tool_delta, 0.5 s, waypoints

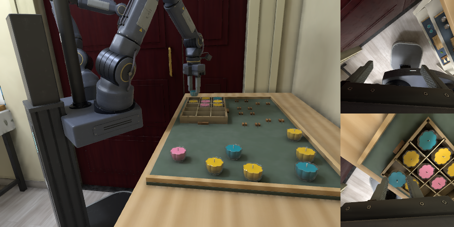R 103 232 1036, 0 100 0, 56 0 -83, 43. L -237 70 1229, 0 100 0, 63 0 -77, 110. Base. Camera 1166, -2 32 95, 100 5 0

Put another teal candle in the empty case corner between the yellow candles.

R499501523500500500490 L500500500500500500500 B500500500
